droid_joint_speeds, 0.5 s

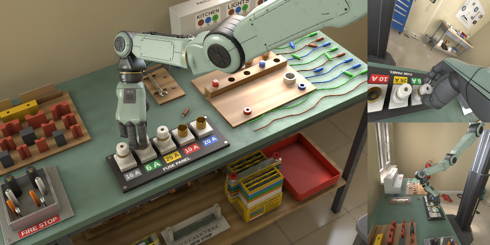R joints -25 40 36 31 -97 -125, 523 305 90, 0 1 -100, -85 53 0, 35, tips 20 30 149, 31 83 150, 8 83 150, -13 48 79. Torso joints 832. Base. Camera -283 536 975, 64 -29 -71, -47 -88 -6

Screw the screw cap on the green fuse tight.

[0.00, 0.03, -0.06, -0.01, 0.01, -0.05, 0.71, 0.000, 0.003, 0.000, 0.000, -0.004, 0.000, 0.000, -0.004, 0.000, 0.000, 0.000, 0.000, 0.000, 0.000, 0.000, 0.000]
